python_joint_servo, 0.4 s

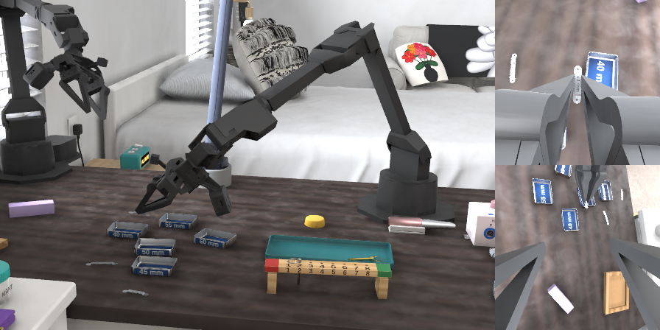R joints 51 -12 110 2 47 135, 313 -146 945, 34 46 -82, 92 0 39, 66. L joints 46 30 90 -131 -31 -71, 408 -2 787, 13 -69 -71, -98 -17 -1, 7. Camera 1508 486 1203, -93 -24 -26, -26 97 2
right.servo_j([0.897, -0.209, 1.921, 0.031, 0.815, 2.352])
right.gripper.move(0.066)
left.servo_j([0.801, 0.517, 1.567, -2.282, -0.535, -1.242])
left.gripper.move(0.007)

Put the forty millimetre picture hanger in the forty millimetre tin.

left.servo_j([0.892, 0.613, 1.441, -2.410, -0.596, -1.116])
left.gripper.move(0.002)
